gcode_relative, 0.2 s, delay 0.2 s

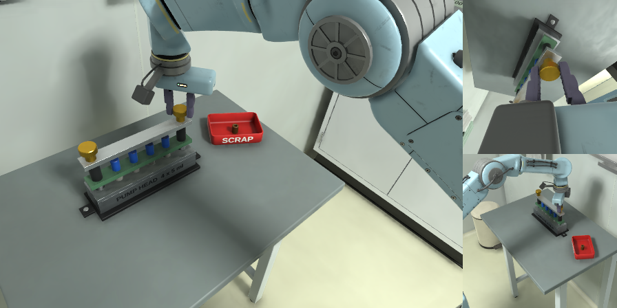R 736 61 149, 0 0 -100, -76 -65 0, 28. Camera 297 335 527, 50 -52 -69, -65 -75 8

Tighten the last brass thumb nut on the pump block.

G91 G1 X0.3 Y-5.7 Z-0.1 A0.0 B0.0 C-22.7 S18.2
